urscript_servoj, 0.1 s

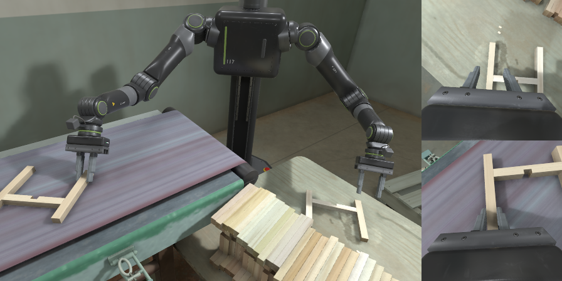R joints 50 31 48 -145 63 -15, 783 -418 251, 64 6 -77, 8 -100 0, 21. L joints 4 45 89 50 -59 171, 529 484 118, 56 -7 -83, -13 -99 0, 52. Torso joints 602. Camera 1355 38 797, -83 -12 -54, -16 99 2
servoj([0.8713, 0.5368, 0.8404, -2.5368, 1.0930, -0.2553]) # right
rq_move(206) # right
servoj([0.0630, 0.7938, 1.5455, 0.8814, -1.0215, 2.9873]) # left
rq_move(134) # left
set_torso([0.602])

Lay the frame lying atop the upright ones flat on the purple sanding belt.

servoj([0.8719, 0.5368, 0.8397, -2.5369, 1.0936, -0.2566]) # right
rq_move(150) # right
